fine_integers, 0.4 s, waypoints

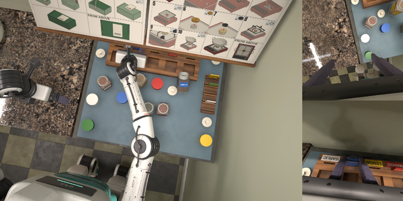R 797 -64 104, 70 8 -71, 7 -100 -4, 43. L 439 175 279, 0 0 -100, 0 -100 0, 128. Base. Camera 401 -239 1158, 15 3 -99, 26 -96 1
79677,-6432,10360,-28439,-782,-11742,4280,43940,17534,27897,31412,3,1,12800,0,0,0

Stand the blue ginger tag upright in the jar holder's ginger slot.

79835,-6603,9821,-28238,-606,-11535,3280,43954,17513,27894,31415,3,-1,12800,0,-8,0
